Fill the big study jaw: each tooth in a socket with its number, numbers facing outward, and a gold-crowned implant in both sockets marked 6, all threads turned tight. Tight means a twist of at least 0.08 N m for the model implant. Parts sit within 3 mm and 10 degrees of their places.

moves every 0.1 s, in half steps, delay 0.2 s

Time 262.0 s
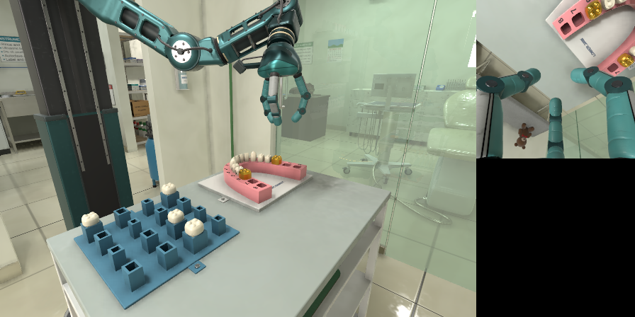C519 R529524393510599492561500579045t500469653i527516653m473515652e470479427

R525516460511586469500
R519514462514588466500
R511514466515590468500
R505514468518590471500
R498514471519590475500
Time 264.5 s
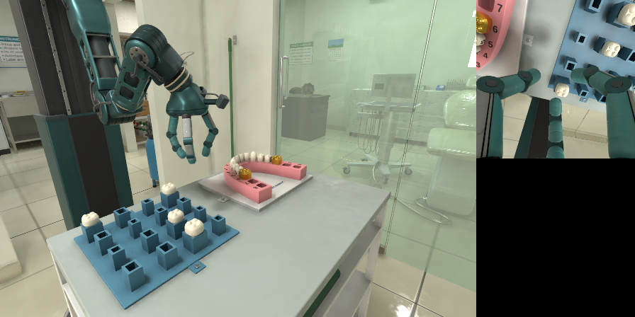C519 R464544394502600499407501462045t500469653i527516653m473515652e411520428

R454538503501582502500
R464544503500570503500
R475550504498548501500
R488552501498522501500
R497546500
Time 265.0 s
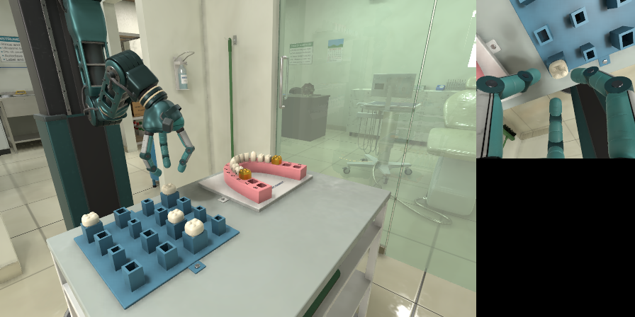C519 R454554396501600500402501521045t500469653i527516653m473515652e396522444

R500538500
R500532500
R500526500
R500516500
hold
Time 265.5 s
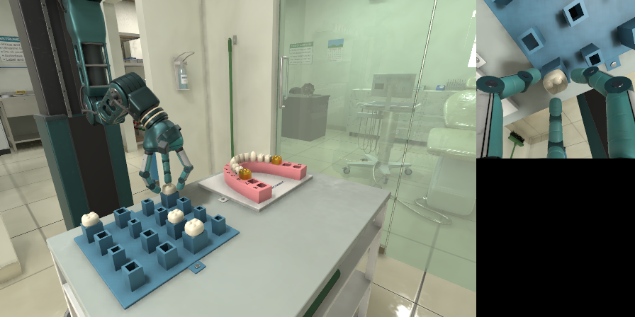C519 R454564396500600500403500523045t500469653i527516653m473515652e393522447

hold
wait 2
Rt500504500i497498500m502499500
Rt500506500i495497500m504498500
Rt500506500
Rt500506500i495497500m504498500
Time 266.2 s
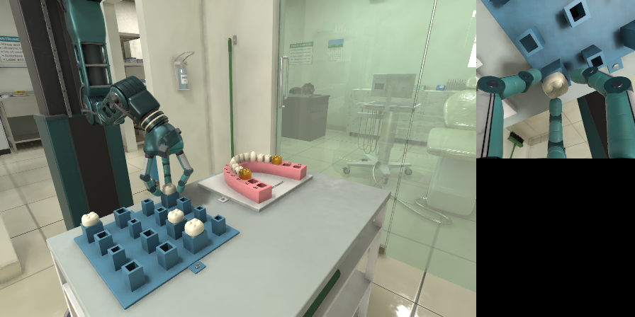C519 R454565396500600500403500523040t500472653i525514653m475514652e393522447

Rt500506500i495497500m504498500
Rt500506500i495497500m504498500
Rt500502499i499499499m501500499
Rt500506497i493496496m507496497
Rt500511495i487492493m513492494
